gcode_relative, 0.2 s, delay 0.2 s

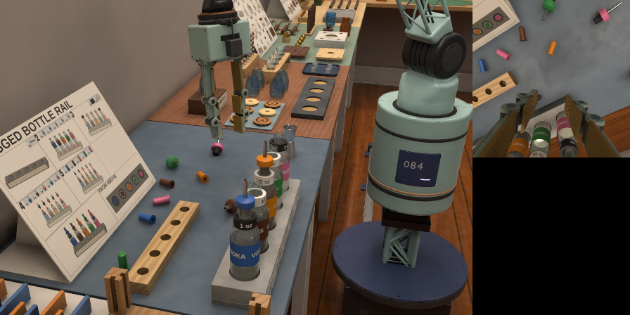R 598 -493 182, 10 12 -99, -80 59 -1, 56. Base. Camera 1703 -175 665, -87 -23 -44, -26 97 0

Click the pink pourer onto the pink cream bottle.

G91 G1 X-37.5 Y-14.7 Z-13.5 A2.0 B-1.6 C-7.0 S55.8
